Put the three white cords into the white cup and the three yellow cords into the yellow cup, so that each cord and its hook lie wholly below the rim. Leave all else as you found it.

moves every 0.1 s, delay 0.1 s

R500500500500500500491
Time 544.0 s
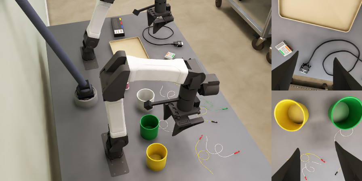C545 R532717414499600501473499596075 L522719572499600498472501596075

R511504503501496498500
R528509507502489496485
R546517512503481495500
R564524517504475494483
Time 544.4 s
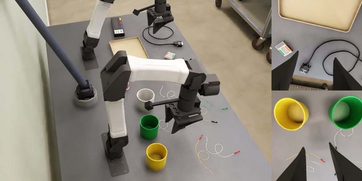C545 R535719414498600501468498595051 L522719572499600498472501596075

R574529522504470492500
R577531524504468492490
R575533524504469492500
R571535522504471493500
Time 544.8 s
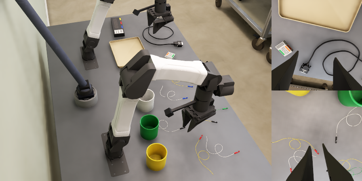C545 R554728420501600503446498584024 L522719572499600498472501596075

R554537517503476495500
R532538512502483499500
R514532507501489501500
hold
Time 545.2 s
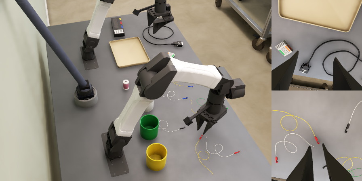C545 R566737423503600505433498574024 L522719572499600498472501596075

R502513504
hold
hold
R499513504501499502500
R501520505501501501500
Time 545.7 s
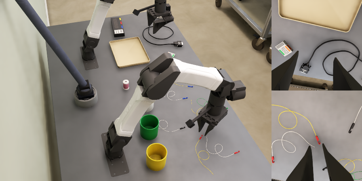C545 R568739423504600505431499572024 L522719572499600498472501596075

R501527505501502501500
R499533505
R498533505501502502500
R498530505
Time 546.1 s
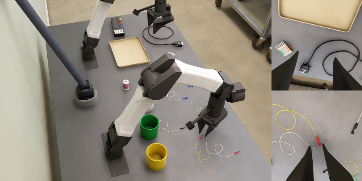C545 R568743423504600505431499573024 L522719572499600498472501596075

R499523505
R499517505
R499515505501501501475
hold
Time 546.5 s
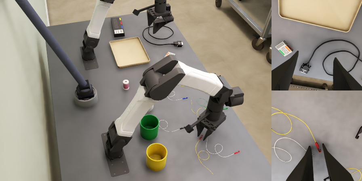C545 R568747423503600505432498573024 L522719572499600498472501596075

hold
hold
hold
hold
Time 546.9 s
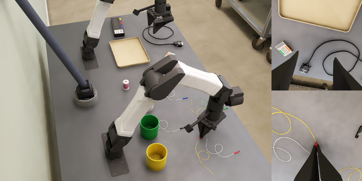C545 R568747424503600505432498573004 L522719572499600498472501596075

R497494501
R495473498500499500500
R497453490500500496500
R500434482501500491500
R506420472501501483500
R509415462501502480500
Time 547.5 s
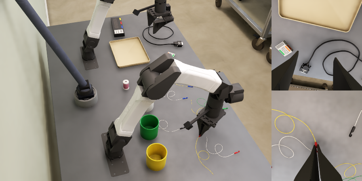C545 R567736421508600506433501574004 L522719572499600498472501596075

R506418455499503480500
R504423453497503481500
R502427451496503482500
R500428450495503482500
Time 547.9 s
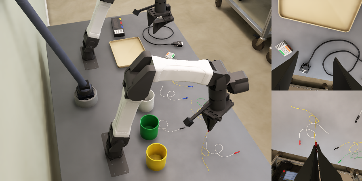C545 R570713408528596506438514577004 L522719572499600498472501596075

R499426449494504482500
R496425450493504482500
R490424454492504483500
R483424459492505483500
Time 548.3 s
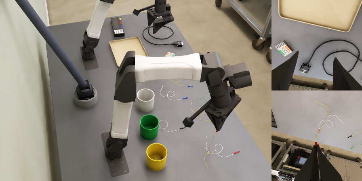C545 R572693394546589500447528580004 L522719572499600498472501596075

R473424466492505483500
R464424473493506483500
R453427483494507483500
R444432492496507483500
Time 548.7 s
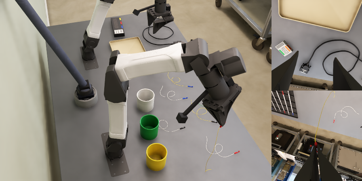C545 R566672386562578492459541581004 L522719572499600498472501596075

R436442502498507483500
R431454510501507485500
R430464517503506485500
R432474521505505487500
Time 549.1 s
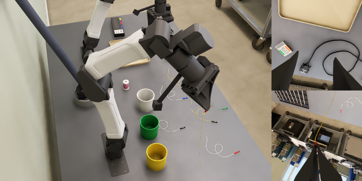C545 R548654387576564488471550582004 L522719572499600498472501596075

R438484523507503489500
R446490522508502491500
R455492519508501492500
R463493517508501493500
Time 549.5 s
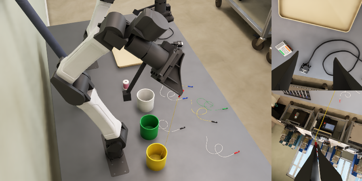C545 R533647393584553490479550584004 L522719572499600498472501596075

R470493513506500494500
R475493510505500494500
R484496505
R490498502
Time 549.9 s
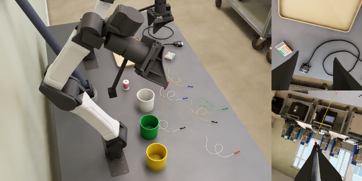C545 R524644397588546494481547586004 L522719572499600498472501596075

hold
hold
hold
hold
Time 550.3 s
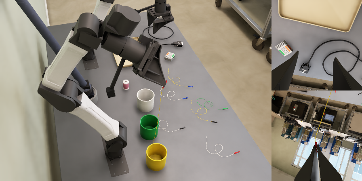C545 R524644398589545495481546587004 L522719572499600498472501596075

hold
hold
hold
hold
